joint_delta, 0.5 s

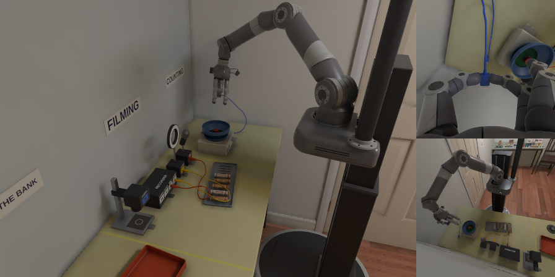R joints 40 48 19 75 -23 66 -165, 678 -277 233, 12 13 -98, -54 84 4, 14, tips 0 -21 157, 30 94 176, 0 17 160, -30 95 176. Torso joints 853. Base. Camera 6 1149 834, 40 -78 -49, -89 -45 -1

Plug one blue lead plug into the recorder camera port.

R441416475469473541603486t500518491i500501500m500471482r500500500 B500500500
